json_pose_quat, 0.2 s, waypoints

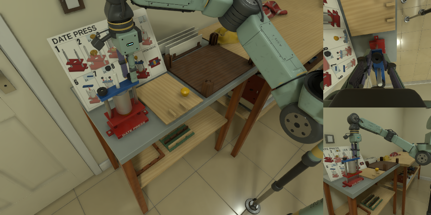R 715 175 212, 0 0 -100, -93 37 0, 28. Base. Camera 331 482 575, 44 -51 -74, -78 -62 -4
{"arm": {"position": [0.715, 0.175, 0.212], "rotation": [0.003, 0.561, -0.828, 0.001], "gripper": 0.028}, "base": [0.000, 0.000, 0.000]}

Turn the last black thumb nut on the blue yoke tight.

{"arm": {"position": [0.717, 0.175, 0.211], "rotation": [0.001, 0.344, -0.939, 0.001], "gripper": 0.000}}
